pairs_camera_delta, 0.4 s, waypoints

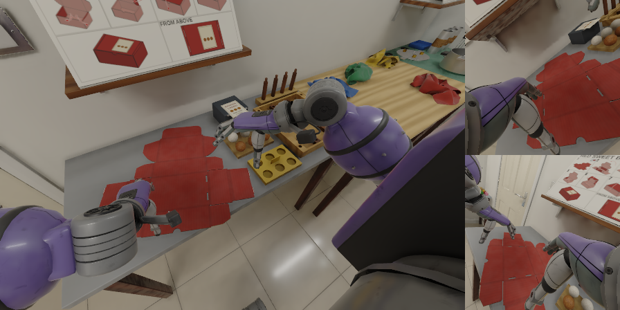R 10 -6 452, -31 69 66, -86 -50 13, 96, tips 15 -12 123, 21 106 124, 4 106 125, -13 107 122. L -202 136 452, -4 58 82, 40 76 -52, 96, tips 15 12 123, 21 -106 124, 4 -106 125, -13 -107 122. Base. Head -31 49. Camera 520, 0 -65 -76

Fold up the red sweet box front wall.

R: position x=-103 y=+26 z=-16 rotation rx=+4.8 ry=-11.4 rz=-18.5 thumb thumb_x=+0 thumb_y=+0 thumb_z=+0 | L: position x=+0 y=+0 z=+0
